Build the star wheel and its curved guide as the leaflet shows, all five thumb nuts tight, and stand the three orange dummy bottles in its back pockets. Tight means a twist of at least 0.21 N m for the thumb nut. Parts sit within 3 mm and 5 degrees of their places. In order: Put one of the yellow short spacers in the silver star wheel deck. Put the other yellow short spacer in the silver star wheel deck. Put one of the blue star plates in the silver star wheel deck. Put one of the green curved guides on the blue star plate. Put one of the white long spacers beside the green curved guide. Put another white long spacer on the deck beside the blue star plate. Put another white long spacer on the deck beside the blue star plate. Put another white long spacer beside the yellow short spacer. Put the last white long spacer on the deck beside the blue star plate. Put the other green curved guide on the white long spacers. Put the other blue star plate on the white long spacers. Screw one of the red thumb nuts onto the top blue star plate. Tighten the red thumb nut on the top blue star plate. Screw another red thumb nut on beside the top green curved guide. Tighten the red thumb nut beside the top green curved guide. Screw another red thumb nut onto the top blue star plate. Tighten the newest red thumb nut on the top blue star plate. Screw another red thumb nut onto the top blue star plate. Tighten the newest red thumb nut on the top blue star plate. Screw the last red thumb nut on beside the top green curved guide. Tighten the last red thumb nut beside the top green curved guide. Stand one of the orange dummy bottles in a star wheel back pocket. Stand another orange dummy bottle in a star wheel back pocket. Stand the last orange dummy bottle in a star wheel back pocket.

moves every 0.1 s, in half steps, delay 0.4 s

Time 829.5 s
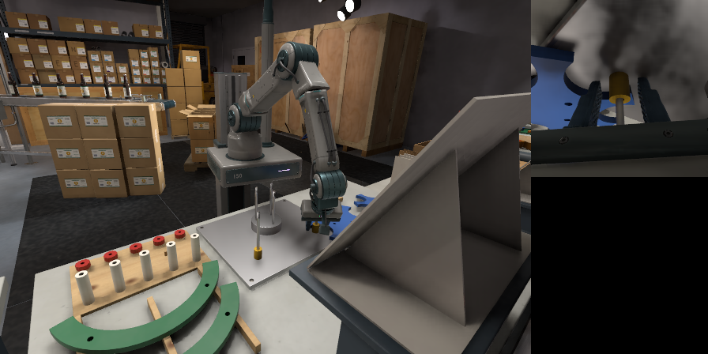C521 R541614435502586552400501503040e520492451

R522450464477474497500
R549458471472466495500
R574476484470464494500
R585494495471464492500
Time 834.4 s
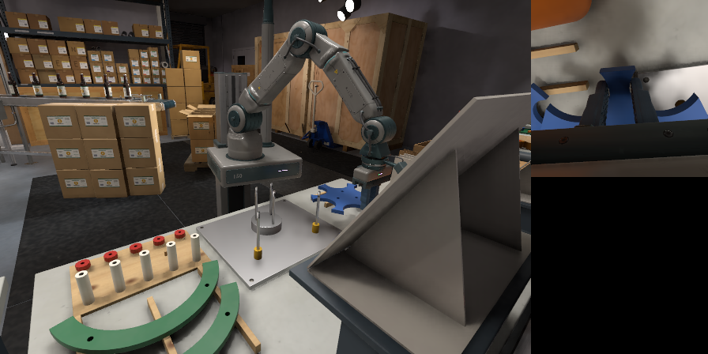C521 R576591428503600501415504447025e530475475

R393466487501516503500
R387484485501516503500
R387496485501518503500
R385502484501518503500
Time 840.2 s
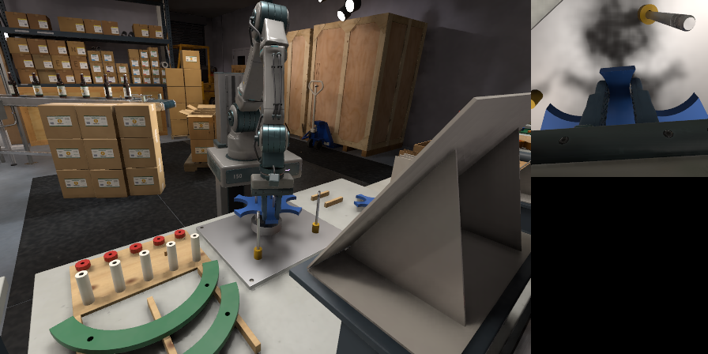C521 R504597419500600501401500489025e501466467

R502516501
R501516503
R499518502
R499518502
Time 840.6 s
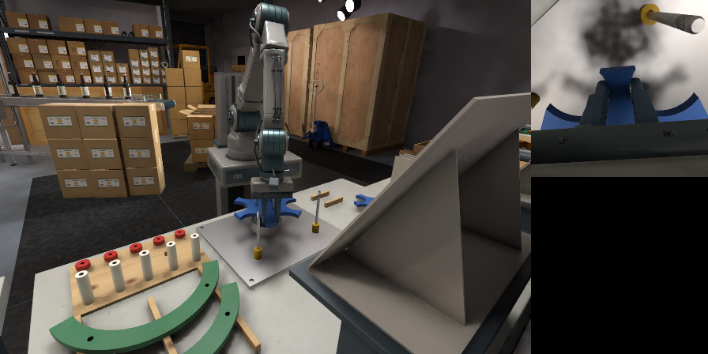C521 R504600419500600501401500489025e501467466

R500518500
R500518500
R500518500
R500516500
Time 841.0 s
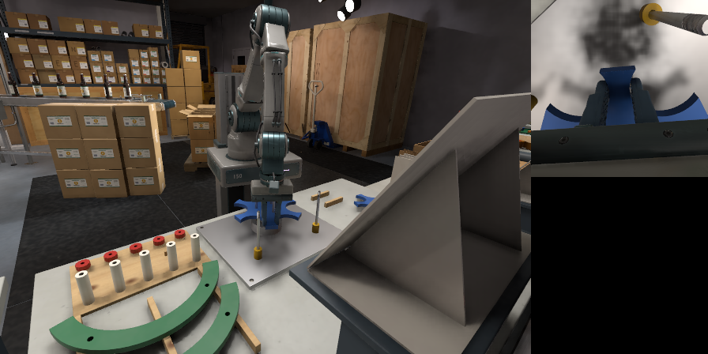C521 R504602419500600501401500489025e501469464

R499516502
R499518502
R499518502
R500518500
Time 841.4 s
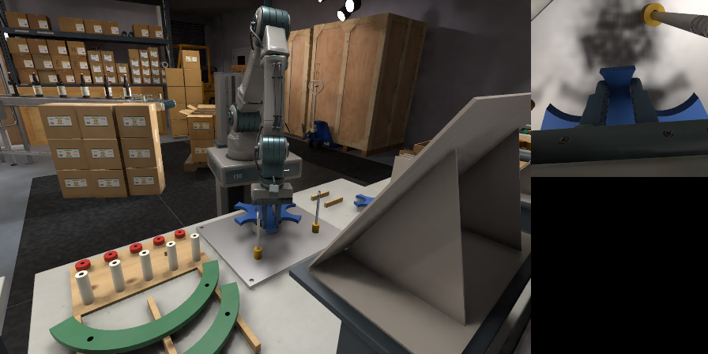C521 R504604419500600501401500489025e501470463

R500518500
R500518500
R500518500
R499516502
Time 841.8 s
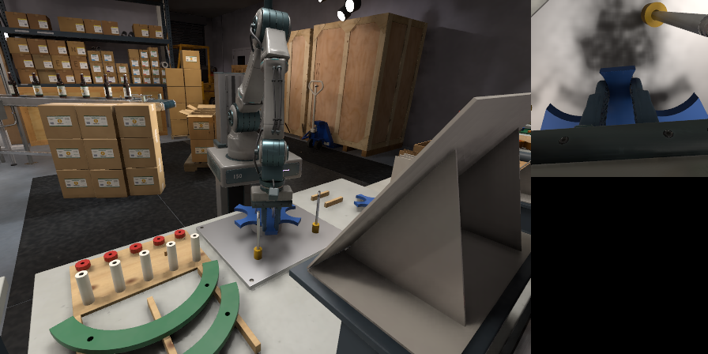C521 R504607419500600501401500489025e502471461

R499512502
hold
R500508500
hold
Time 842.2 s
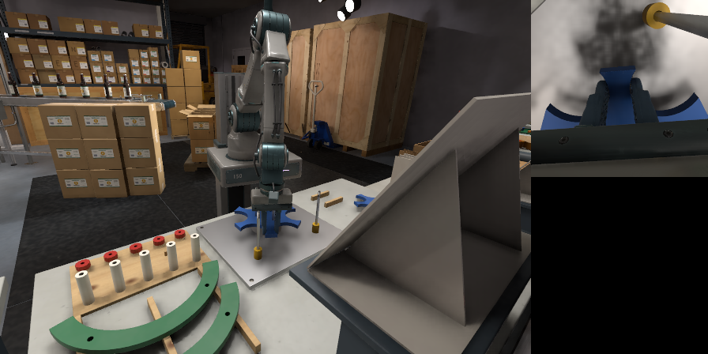C521 R504609419500600501401500489025e502473460

hold
R500508500500500500515
hold
hold
hold
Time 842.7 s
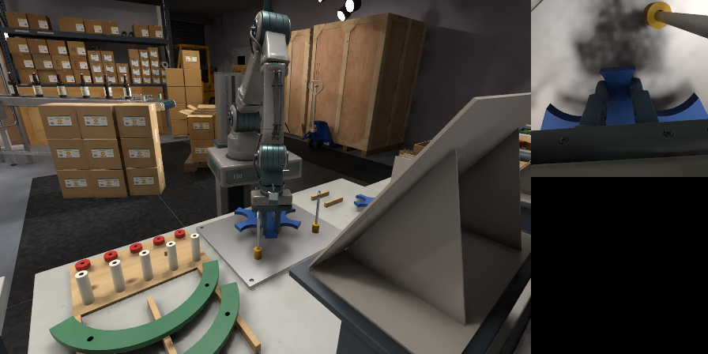C521 R504609419500600502401500489025e502473459

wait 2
R500488500
R497466501500502500520
R487440501500510500500
R472430499500518500500
R445442492500522500500
